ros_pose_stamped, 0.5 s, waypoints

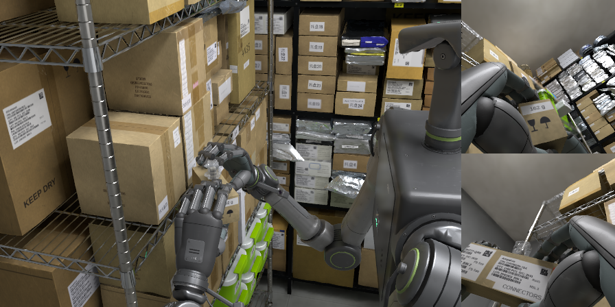R 497 -91 1282, 41 91 0, 1 -1 100, 62, tips 18 14 148, 25 94 150, 5 94 149, -15 94 144, -33 89 130. L 452 13 1285, -7 -100 -1, 2 1 -100, 62, tips 19 -14 148, 24 -94 150, 5 -94 149, -14 -94 145, -33 -91 130. Camera 253 832 1821, 19 -87 -44, -98 -20 -3
right_pose: {position: {x: 0.4972, y: -0.0908, z: 1.2823}, orientation: {x: 0.154, y: 0.690, z: 0.692, w: 0.143}}
right_gripper: {position: 0.0620}
right_thumb: {thumb_x: 0.0183, thumb_y: 0.0140, thumb_z: 0.1481}
right_index: {index_x: 0.0252, index_y: 0.0937, index_z: 0.1495}
right_middle: {middle_x: 0.0045, middle_y: 0.0940, middle_z: 0.1492}
right_ring: {ring_x: -0.0151, ring_y: 0.0943, ring_z: 0.1443}
right_little: {little_x: -0.0330, little_y: 0.0891, little_z: 0.1299}
left_pose: {position: {x: 0.4523, y: 0.0129, z: 1.2852}, orientation: {x: -0.033, y: -0.710, z: 0.703, w: 0.016}}
left_gripper: {position: 0.0622}
left_thumb: {thumb_x: 0.0186, thumb_y: -0.0140, thumb_z: 0.1482}
left_index: {index_x: 0.0244, index_y: -0.0941, index_z: 0.1498}
left_middle: {middle_x: 0.0049, middle_y: -0.0940, middle_z: 0.1494}
left_ring: {ring_x: -0.0142, ring_y: -0.0936, ring_z: 0.1445}
left_little: {little_x: -0.0328, little_y: -0.0907, little_z: 0.1302}

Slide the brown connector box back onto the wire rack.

right_pose: {position: {x: 0.4974, y: -0.0904, z: 1.2821}, orientation: {x: 0.154, y: 0.691, z: 0.692, w: 0.143}}
right_gripper: {position: 0.0473}
right_thumb: {thumb_x: 0.0190, thumb_y: 0.0319, thumb_z: 0.1461}
right_index: {index_x: 0.0250, index_y: 0.0825, index_z: 0.1484}
right_middle: {middle_x: 0.0046, middle_y: 0.0869, middle_z: 0.1480}
right_ring: {ring_x: -0.0151, ring_y: 0.0922, ring_z: 0.1439}
right_little: {little_x: -0.0329, little_y: 0.0889, little_z: 0.1299}
left_pose: {position: {x: 0.4516, y: 0.0123, z: 1.2858}, orientation: {x: -0.035, y: -0.708, z: 0.705, w: 0.015}}
left_gripper: {position: 0.0762}
left_thumb: {thumb_x: 0.0185, thumb_y: -0.0063, thumb_z: 0.1481}
left_index: {index_x: 0.0244, index_y: -0.1021, index_z: 0.1498}
left_middle: {middle_x: 0.0048, middle_y: -0.1029, middle_z: 0.1493}
left_ring: {ring_x: -0.0143, ring_y: -0.1023, ring_z: 0.1445}
left_little: {little_x: -0.0329, little_y: -0.1007, little_z: 0.1302}
